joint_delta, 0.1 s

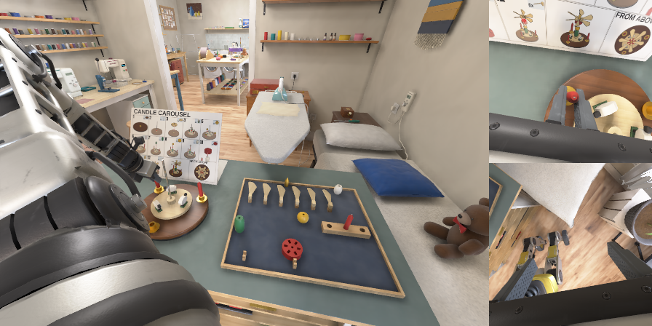R joints 161 65 -120 108 128 -115 44, 300 -320 454, 0 0 -100, 0 -100 0, 110. L joints 15 114 -84 87 22 12 -78, 204 708 91, 42 27 -87, 55 -84 0, 13. Torso joints 416. Base. Head 50 34. Camera 97 68 538, 53 63 -56, 77 -64 0

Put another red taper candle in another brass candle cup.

L502498498499500499499487
